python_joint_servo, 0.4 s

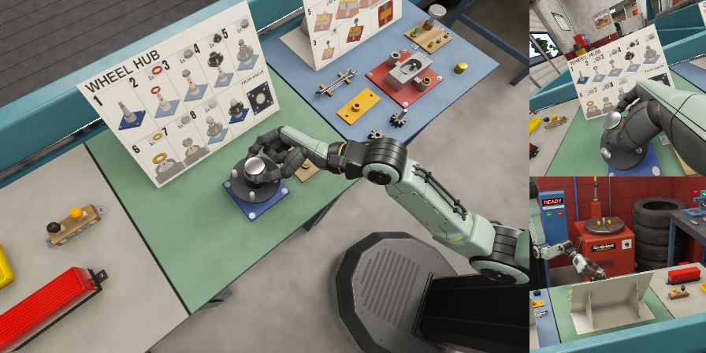R joints -2 6 114 7 -58 62, 691 87 134, 52 64 -56, 76 -64 -3, 22, tips 27 28 149, 26 85 150, 8 54 76, -14 51 67. Torso joints 649. Camera 555 319 709, 18 -35 -92, -87 -49 1
arm.servo_j([-0.027, 0.099, 1.991, 0.122, -1.010, 1.088])
arm.gripper.move(0.022)
arm.move_thumb(0.027, 0.028, 0.149)
arm.move_index(0.026, 0.085, 0.150)
arm.move_middle(0.008, 0.054, 0.076)
arm.move_ring(-0.014, 0.051, 0.067)
torso.move(0.649)

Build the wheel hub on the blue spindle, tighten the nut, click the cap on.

arm.servo_j([-0.034, 0.114, 2.005, 0.107, -1.062, 1.102])
arm.gripper.move(0.007)
arm.move_thumb(0.025, 0.068, 0.134)
arm.move_index(0.026, 0.046, 0.135)
torso.move(0.648)
